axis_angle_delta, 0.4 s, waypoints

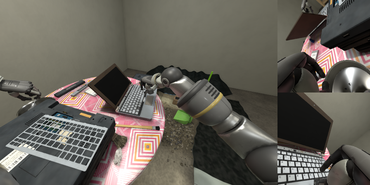R 795 175 84, 15 25 -96, 52 81 29, 7, tips 13 25 105, 13 53 106, 6 37 62, -8 34 55, -18 33 50. L 510 619 92, 18 17 -97, -70 72 0, 2, tips 15 -29 90, 15 -50 91, 5 -36 62, -8 -34 55, -18 -33 50. Camera 413 35 387, 72 32 -62, 40 -91 0

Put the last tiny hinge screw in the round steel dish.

right position: 0.0 0.0 0.0; gripper: 0.7; thumb: 0.0 0.1 0.0; index: 0.0 0.0 0.0; middle: 0.0 0.0 0.0; little: 0.0 0.0 0.0
left position: 2.7 -6.6 8.9; rotation: -0.72 0.69 0.06 13.1; gripper: 0.4; thumb: 0.0 0.2 0.0; index: 0.0 -0.2 0.0; middle: 0.0 0.0 0.0; little: 0.0 0.0 -0.1
